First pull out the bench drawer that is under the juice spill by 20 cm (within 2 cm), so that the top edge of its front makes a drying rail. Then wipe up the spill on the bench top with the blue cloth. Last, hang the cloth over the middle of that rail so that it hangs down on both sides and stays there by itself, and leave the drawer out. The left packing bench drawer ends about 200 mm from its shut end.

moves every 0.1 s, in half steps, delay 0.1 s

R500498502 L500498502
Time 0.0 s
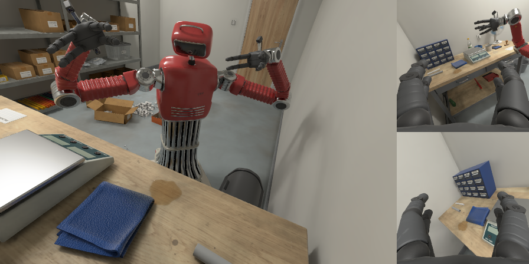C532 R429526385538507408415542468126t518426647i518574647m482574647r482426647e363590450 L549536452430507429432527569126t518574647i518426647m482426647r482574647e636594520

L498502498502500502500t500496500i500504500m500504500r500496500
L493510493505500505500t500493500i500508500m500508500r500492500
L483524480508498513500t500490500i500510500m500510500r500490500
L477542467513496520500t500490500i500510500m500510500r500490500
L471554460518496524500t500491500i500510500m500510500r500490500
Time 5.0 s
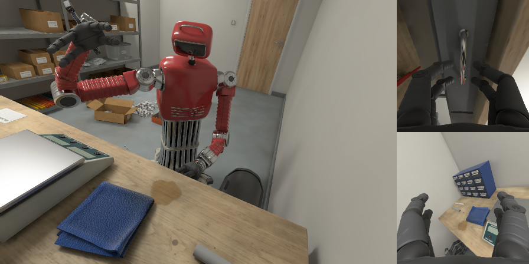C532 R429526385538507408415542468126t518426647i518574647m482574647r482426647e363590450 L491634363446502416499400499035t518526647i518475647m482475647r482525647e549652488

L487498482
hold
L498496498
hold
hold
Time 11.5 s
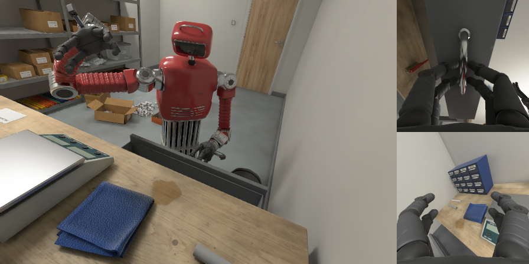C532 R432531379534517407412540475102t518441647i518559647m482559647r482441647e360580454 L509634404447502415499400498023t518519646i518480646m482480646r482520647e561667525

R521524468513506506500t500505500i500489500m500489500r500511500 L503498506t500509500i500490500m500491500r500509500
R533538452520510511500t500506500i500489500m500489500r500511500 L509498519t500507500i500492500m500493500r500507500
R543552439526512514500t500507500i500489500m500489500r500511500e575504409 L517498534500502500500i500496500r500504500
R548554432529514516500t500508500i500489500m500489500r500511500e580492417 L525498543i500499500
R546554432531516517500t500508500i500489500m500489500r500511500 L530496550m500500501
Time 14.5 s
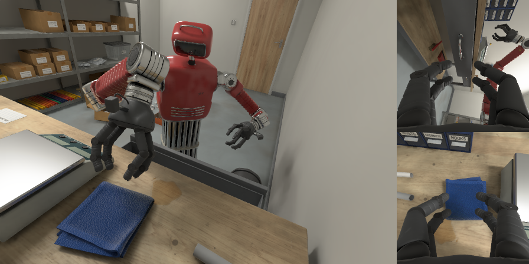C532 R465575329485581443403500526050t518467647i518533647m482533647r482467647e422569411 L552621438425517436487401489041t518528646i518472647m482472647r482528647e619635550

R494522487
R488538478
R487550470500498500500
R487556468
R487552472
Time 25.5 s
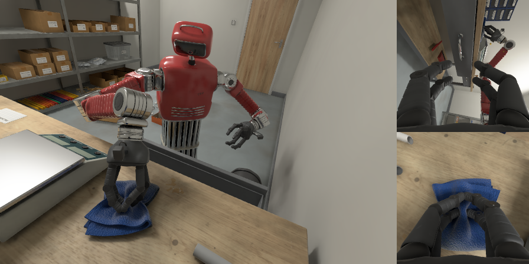C532 R467600322504581442400500493000t518498647i518507648m482512645r482487646e413582412 L552621438425517436487401489041t518528646i518472647m482472647r482528647e619635550

R492512477
hold
hold
hold
R501512506
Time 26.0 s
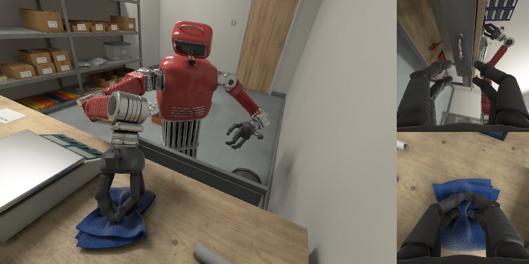C532 R466600320504581442400500493000t518498647i518507648m482512645r482487646e414581412 L552621438425517436487401489041t518528646i518472647m482472647r482528647e619635550

R507512521
R516512548
R526512577
R533512594
R535512598
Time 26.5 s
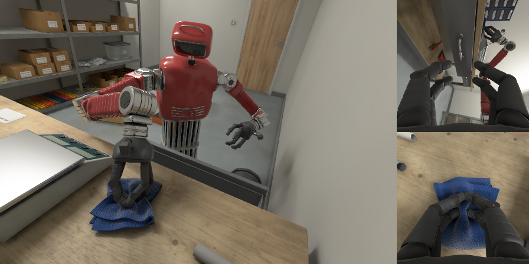C532 R471600334504580440400500494000t518498647i518507648m482512645r482487646e408584414 L552621438425517436487401489041t518528646i518472647m482472647r482528647e619635550

R532512590
R526512573
R529512546
R539512518
R562512494
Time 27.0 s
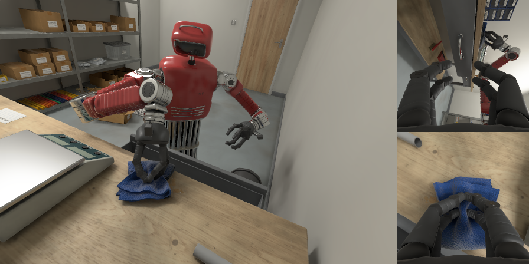C532 R479600349504580441400500494000t518498647i518507648m482512645r482488646e408585414 L552621438425517436487401489041t518528646i518472647m482472647r482528647e619635550

R587512476
R604512464500500500500
R607512461
R596510467
R573510476
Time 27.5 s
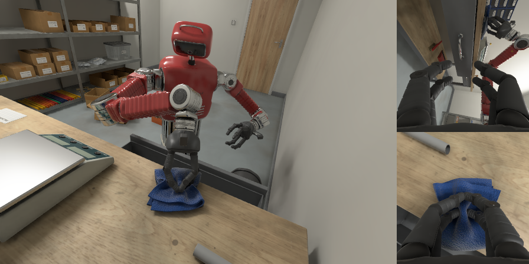C532 R503600341503581441400500494000t518498647i518507648m482512645r482488646e432581409 L552621438425517436487401489041t518528646i518472647m482472647r482528647e619635550

R538510494
R496510515
R459510533
R425510548
R405510553
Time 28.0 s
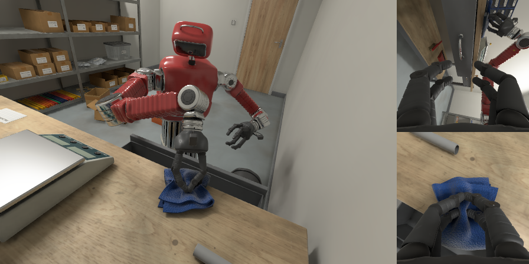C532 R499600346504580440400501494000t518498647i518507648m482512645r482487646e426583410 L552621438425517436487401489041t518528646i518472647m482472647r482528647e619635550

R401510554
R414510548
R433512537
R468512517
R508510497
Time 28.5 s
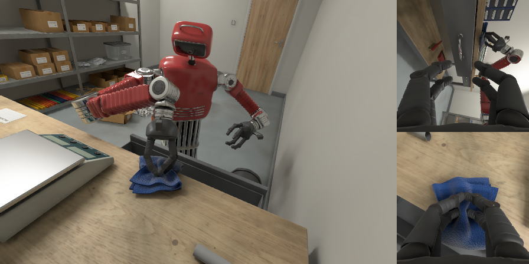C532 R481600356505580440400501494000t518498647i518507648m482512645r482487646e407585414 L552621438425517436487401489041t518528646i518472647m482472647r482528647e619635550

R545512479
R579512463
R598510454
R602510452
R587510458
